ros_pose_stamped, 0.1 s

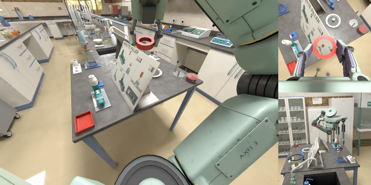R 616 121 356, 53 17 -83, 30 -95 0, 69. Base. Camera 236 25 447, 70 22 -68, 30 -95 0
pose: {position: {x: 0.6160, y: 0.1207, z: 0.3563}, orientation: {x: -0.945, y: -0.144, z: -0.289, w: 0.044}}
gripper: {position: 0.0692}
base: {forward: 0.0000, left: 0.0000, turn_left: 0.000}

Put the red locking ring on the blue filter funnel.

pose: {position: {x: 0.6155, y: 0.1211, z: 0.3566}, orientation: {x: -0.945, y: -0.144, z: -0.289, w: 0.043}}
gripper: {position: 0.0577}
base: {forward: -0.0279, left: 0.0413, turn_left: -0.046}
